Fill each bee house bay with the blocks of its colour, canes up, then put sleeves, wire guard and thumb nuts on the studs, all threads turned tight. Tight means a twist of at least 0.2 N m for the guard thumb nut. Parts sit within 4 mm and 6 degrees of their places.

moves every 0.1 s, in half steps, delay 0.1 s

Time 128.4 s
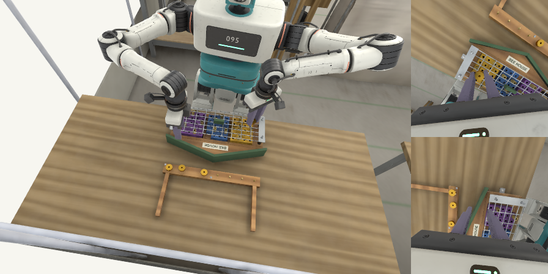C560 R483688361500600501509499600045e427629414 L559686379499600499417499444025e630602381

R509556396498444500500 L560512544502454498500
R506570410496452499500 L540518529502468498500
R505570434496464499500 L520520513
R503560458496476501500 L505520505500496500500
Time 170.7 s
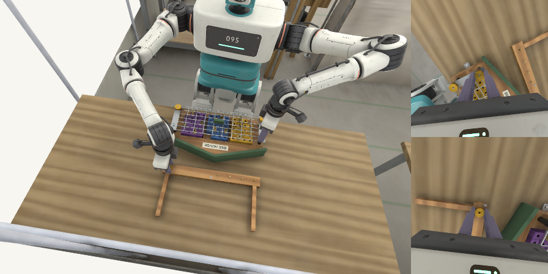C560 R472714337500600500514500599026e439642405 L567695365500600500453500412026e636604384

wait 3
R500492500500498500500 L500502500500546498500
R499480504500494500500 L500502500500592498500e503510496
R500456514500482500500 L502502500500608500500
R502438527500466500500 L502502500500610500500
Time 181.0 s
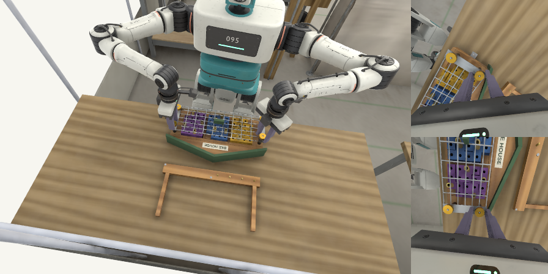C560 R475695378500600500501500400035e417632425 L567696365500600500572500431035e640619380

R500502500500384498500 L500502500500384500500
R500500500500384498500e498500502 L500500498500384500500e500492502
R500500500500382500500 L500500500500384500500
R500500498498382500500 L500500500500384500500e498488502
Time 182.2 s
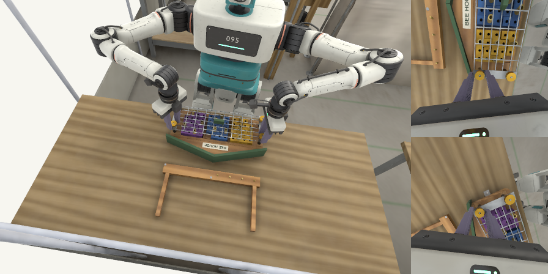C560 R475696378500600500557500582035e417633425 L567696365500600500484500599035e639614382

R500500500500384500500 L500500500500386500500e497486504
R500500500500384500500 L500500500500386500500
R500500500500384500500 L500500500500384500500
R500500500500384500500 L500500500500384500500e497484504
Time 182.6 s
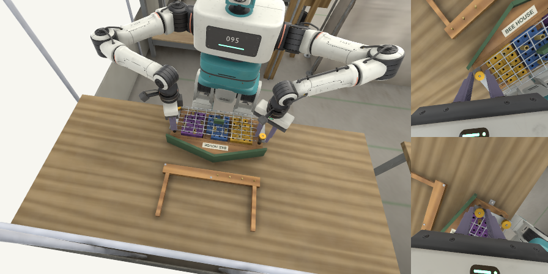C560 R475696378500600500463500593035e417635425 L567696365500600500409501542035e638611382

R500500500500382500500 L500500500500384500500
R498500500500382500500e500500500 L500500500500384500500
R500500500500384500500 L500500500500384502500
R500500500500384500500 L500500500500384502500e497486506
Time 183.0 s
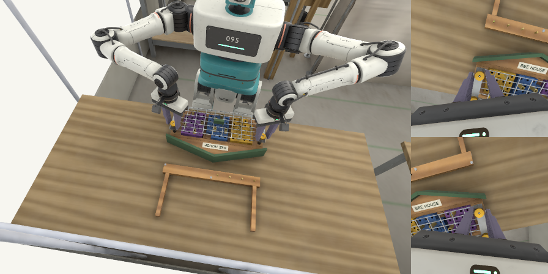C560 R475696378500600500409500541035e417635425 L567696365501600500405500468035e637608383

R500500500500382500465 L500500500500384500465
R500500500500382500500e500498500 L498500500500386500500e493482505
R500500500500392500500 L500500500500394500500
R500500500500432502500 L502500500500432500500
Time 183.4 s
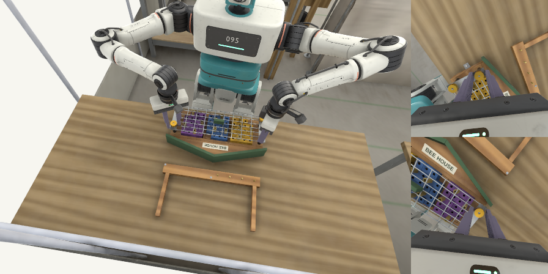C560 R475696378501600500415500448035e417635425 L567696365501600500471500404027e636604384

hold
R498500500500496500500
L500498500500500500500
hold
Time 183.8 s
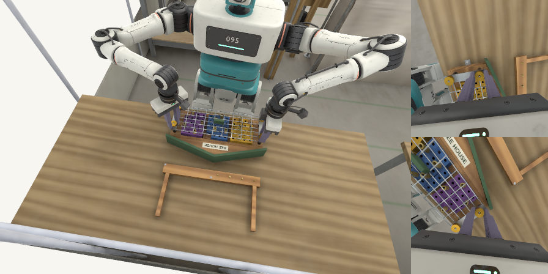C560 R476696378500600500421500439025e417635425 L567696365501600500482500402026e636604384

hold
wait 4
R498500500500550500500 L500498500500548500500
R498500500500598500500 L500498500500596500500e507512497
R498500500500616500500 L500498500500614500500
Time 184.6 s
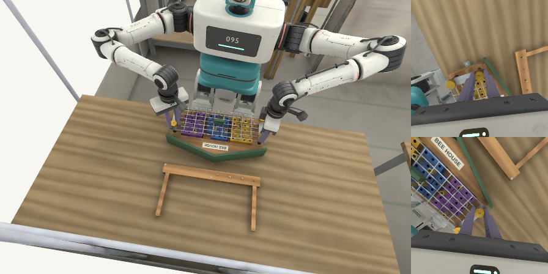C560 R476696378500600500405500470025e417635425 L567696365500600500449500414026e636605383

R498500500500618500500 L500498500500616500500e507512497
R498500500500620500500 L500498500500616500500
R498500500500620500500 L500498500500616500500
R498500500500620500500e500494500 L500498500500616500500e504512499
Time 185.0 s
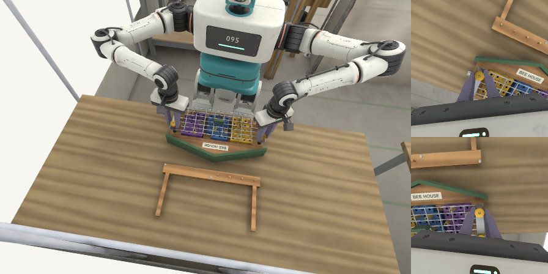C560 R476696378500600500416500554025e417635425 L567696365500600500401500483026e638609382

R498500500500620500500 L500498500500616500500
R498500500500618500500 L500498500500616500500e504510499
R498500500500618500500 L500498500500616500500
R498500500500620500500 L502498500500614500500e504510499
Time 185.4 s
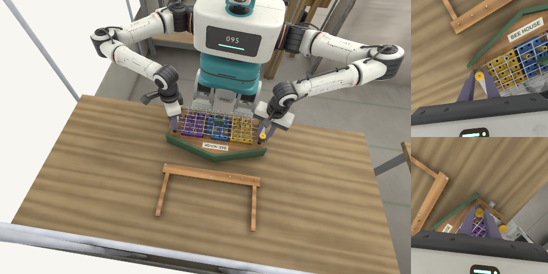C560 R476696378500600500487501599025e417634425 L567696365500600500424500564025e639612382

R498500500500620500500 L502498500500614500500
R498500500500620500500 L502498500500616500500
R498502500500620500500e500492500 L502498500500616500500e504506501
R498502500500618500500 L500498498498616500500
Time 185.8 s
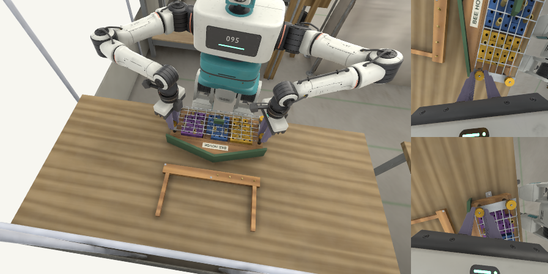C560 R476696378500600499569500572025e417634425 L567696365500600501499499600025e639614382

R498502500500618500500 L500498498498616500500
R498502500500618500500 L500498498498616500500e500508498
R498502500500618498500 L500498498498616500500
R498502500500618498500 L500498498498616500500
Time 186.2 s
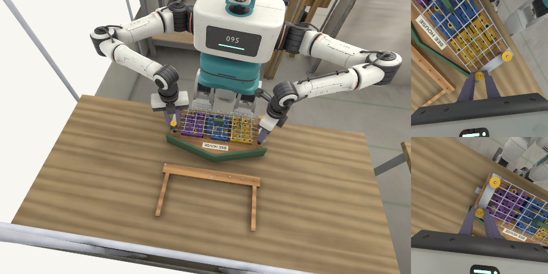C560 R476696378500600499600500504025e417633425 L567696365500600500569500573025e640616381

R498502500500620500500 L500498498500616500500e504504501
R498502500500620500500e500490502 L500498500500616500500
R498502500500618500500 L500498500498616500500
R498502500502618500500 L500498500498616500500e502508498
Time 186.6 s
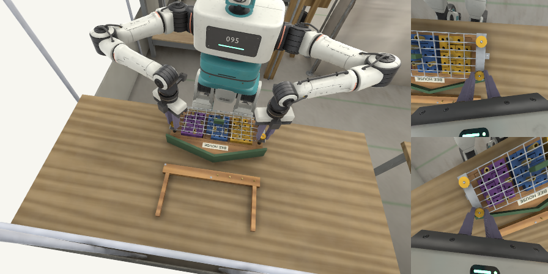C560 R476696378500600499558499419025e417632426 L567696365500600500599500484025e640618381

R500502500500618500510 L500498500500614500510
R500502500500618500500 L500498500500614500500e502504500
R500502500502610500500 L500498498500608500500
R500500500500570500500 L500498498500568500500
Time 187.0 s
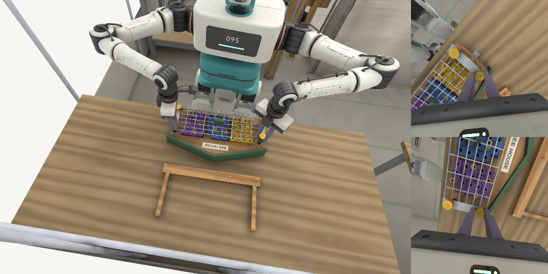C560 R475696378500600500476500403035e417631425 L567696365500600500554500416025e640620381

R500498500500524500500 L500498498500524500500
hold
hold
hold
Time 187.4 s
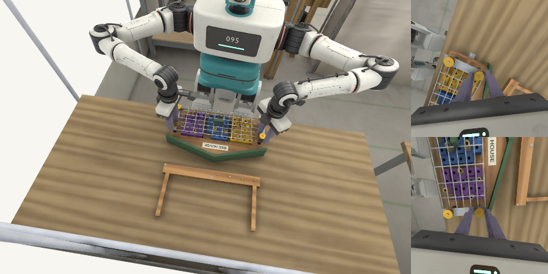C560 R475696378500600500466500406035e417631425 L567696365500600500544500410035e640620381

R500500500500500500500
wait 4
L500502502
hold
hold
hold
R500500500500452500500 L500500500500452500500
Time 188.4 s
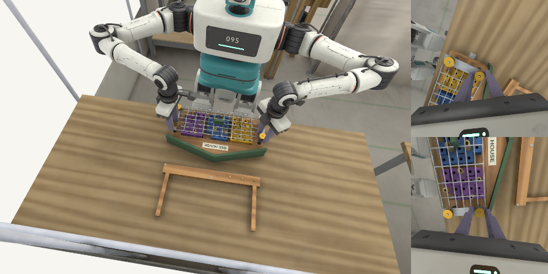C560 R475696378500600500466500406035e417631425 L567696365500600500544500410035e640620380

R500500500500402500500 L500500498500404500500e500488502
R500500500500384500500 L500500498500386500500
R500500500500384500500 L500498500500384500500
R500500500500384500500 L500500500500384500500e500492502
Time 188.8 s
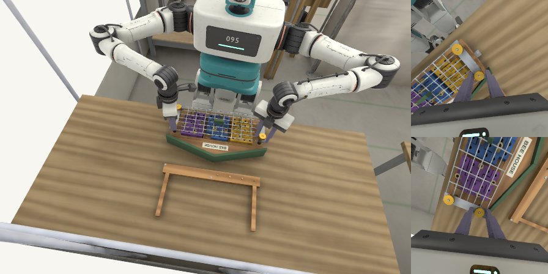C560 R475696378500600500522500403035e417632425 L567696365500600500585500448035e640619381

R500500500500382500500 L500500500500384500500
R500500500498382500500e500498502 L500500500500384500500e498488502
R500500500498384500500 L500500500500384500500
R500500500500384500500 L500498500500384500500
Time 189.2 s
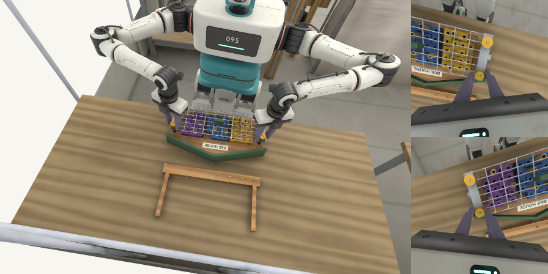C560 R475696378500600500589500455035e417633425 L567696365500600500595500532035e640617381

R500500500500384500500 L500500502500384500500e498490502
R500500500500382500500 L500500500500384500500
R500500500500382500500 L500500500500384500500e496488501
R500500500500384500500 L500500500500384500500
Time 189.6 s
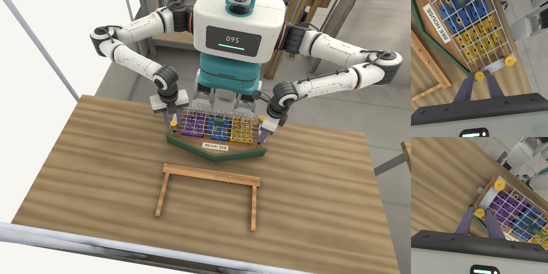C560 R475696378500600500592500540035e417634425 L567696365500600500536500593035e640615381

R500500500500384500500 L500500500500384500500e496488501
R500500500500384500500 L500500500500384500500
R500500500500382500500 L500500500500384500500e499486504
R500500500500382500500e500496500 L500500500502384500500
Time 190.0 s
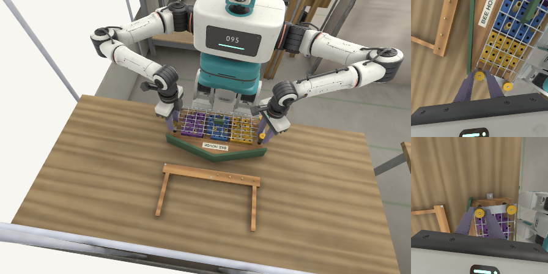C560 R475696378500600500517500598035e417635425 L567696365500600500443501582035e639612382

R500500500500384500500 L500500500502384500500
R500500498500384500500 L500500500500384500500
R500500500500384500500 L500500500500384500500e497488504
R500500500500382500500 L500500500500384500500
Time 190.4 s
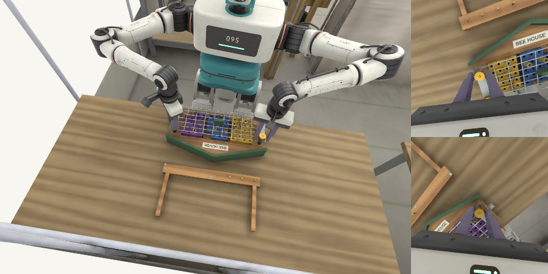C560 R475696378500600500444500583035e417635425 L567696365500600500402500520035e638610382

R500500500500382500500 L500500500500382500500e497482506
R500500500500384500500 L500500500500384500500
R500500502500384500465 L500500500500384500465
R500500500500382500500e500496500 L500500500500384500500e497482506
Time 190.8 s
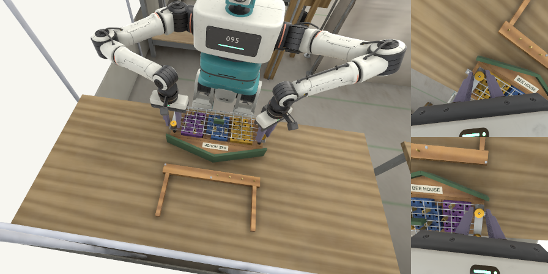C560 R475696378500600500400500510035e417636425 L567696365500600500422500437035e637607383

R500500500500390500500 L500500500500392500500
R500500500500432500500 L500498500500432500500
hold
L498500500498496500500
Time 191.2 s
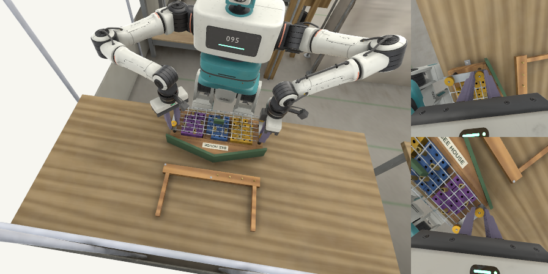C560 R476696378500600500420501440025e417635425 L568696365500600500485501401026e636604384

R498500500498500500500
hold
hold
R498500500500548502500 L498500500500550502500
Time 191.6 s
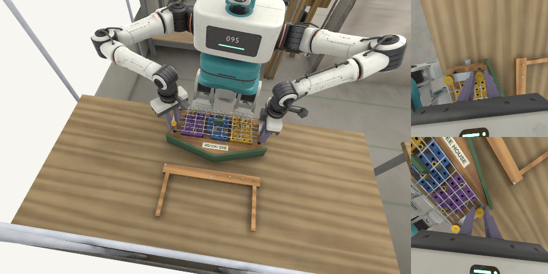C560 R476696378501600500420500440025e416636425 L568696365501600500485500401026e636604384

R498500500500598502500 L498500500500598500500e509514497
R498502500500616500500 L498500500500616500500
R498502500500616500500 L498500500500616500500e507514497
R498502500500618500500 L500500500500616500500
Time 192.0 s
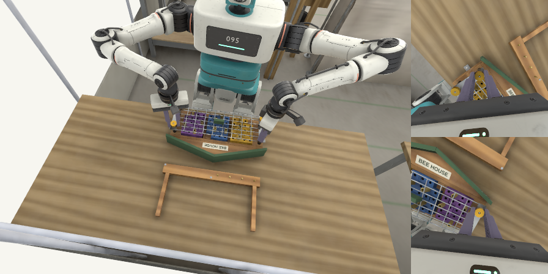C560 R476696378500600499400500503025e417636425 L568696365500600500426500433026e637607383

R498502500500618500500e500492500 L500500500500616500500e506510499
R498502500502616500500 L500500500500616500500
R498502500500616500500 L500500500500616500500
R498502500500618500500 L500500500500618500500e504510499
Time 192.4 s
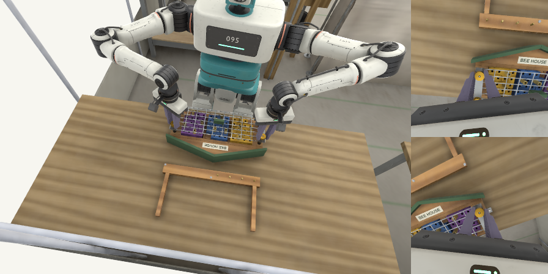C560 R476696378500600500439500579025e417635425 L567696365500600500401500513026e638611382

R498502500500618500500 L500500500500618500500
R498502500500618500500 L502500500500616500500
R498502500500618500500 L502500500500616500500
R498502500500616500500e500492502 L502500500500616498500e502508498
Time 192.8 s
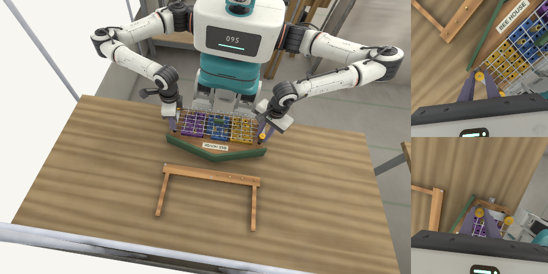C560 R476696378500600500522500598025e417635425 L567696365500600500447500585026e639614382

R498502500500616500500 L502500500500616498500
R498502500500618500500 L502500500500616498500e502506498
R498502500500618500500 L502500498500616500500
R498502500500618500500 L502500498500616500500e502508498
